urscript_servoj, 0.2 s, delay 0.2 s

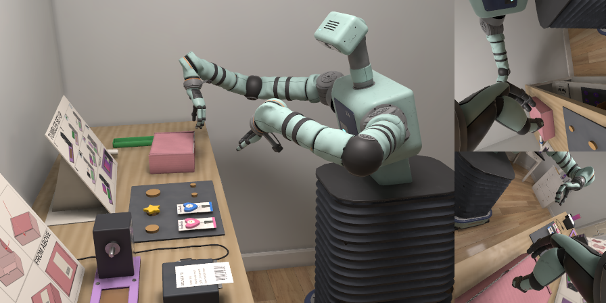R joints 84 54 -32 73 142 -125 -24, 603 -219 146, 17 -11 -98, -24 96 -14, 49, tips 13 8 105, 18 70 105, 3 71 105. L joints 82 81 -52 124 -79 46 93, 494 102 166, 63 -33 -70, 46 89 -1, 24, tips 13 -21 104, 17 -58 105, 4 -58 105. Torso joints 143. Base. Camera 707 1505 690, -11 -93 -36, -99 13 -3
servoj([1.4608, 0.9374, -0.5636, 1.2747, 2.4871, -2.1840, -0.4268]) # right
rq_move(99) # right
set_thumb([0.013, 0.008, 0.105]) # right
set_index([0.018, 0.070, 0.105]) # right
set_middle([0.003, 0.071, 0.105]) # right
servoj([1.4380, 1.4170, -0.9067, 2.1672, -1.3723, 0.8108, 1.6173]) # left
rq_move(180) # left
set_thumb([0.013, -0.021, 0.104]) # left
set_index([0.017, -0.058, 0.105]) # left
set_middle([0.004, -0.058, 0.105]) # left
set_torso([0.143])
set_base([0.000, 0.000, 0.0000])

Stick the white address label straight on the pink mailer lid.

servoj([1.4607, 0.9370, -0.5635, 1.2737, 2.4867, -2.1841, -0.4274]) # right
rq_move(98) # right
servoj([1.1852, 1.5725, -0.7133, 2.1114, -1.1207, 0.4547, 1.6828]) # left
rq_move(181) # left
set_thumb([0.013, -0.022, 0.104]) # left
set_index([0.018, -0.058, 0.105]) # left
set_middle([0.003, -0.058, 0.105]) # left
